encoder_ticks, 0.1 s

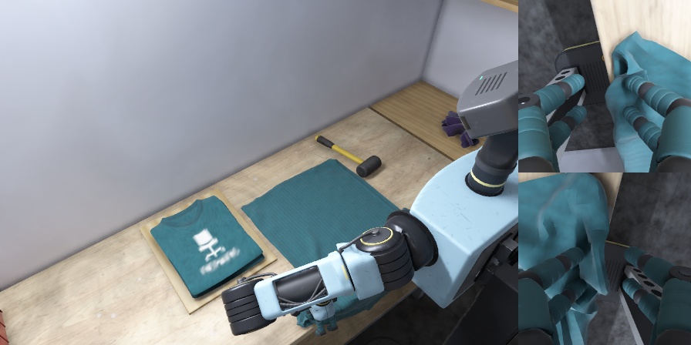R joints 55 65 -120 126 -146 67 67, 206 -280 910, -5 -19 -98, -96 -26 10, 38, tips 18 -28 131, 19 27 131, -19 27 131, -19 -28 131. L joints 58 66 -123 127 -143 56 68, 202 242 909, -7 0 -100, 97 -23 -6, 39, tips 19 28 131, 19 -27 131, -19 -27 131, -19 28 131. Torso joints 916. Base. Camera -153 632 2049, 61 -37 -71, -56 -83 -5
2673,2793,684,3482,392,2815,2812,38,18,-28,131,19,27,131,-19,27,131,-19,-28,131,2705,2796,652,3489,426,2688,2826,39,19,28,131,19,-27,131,-19,-27,131,-19,28,131,916,0,0,2048

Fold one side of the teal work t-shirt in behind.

2677,2830,685,3491,423,2773,2783,42,18,-30,131,19,29,131,-19,29,131,-19,-30,131,2705,2804,652,3497,447,2694,2822,42,19,30,131,19,-28,131,-19,-29,131,-19,30,131,916,0,0,2048
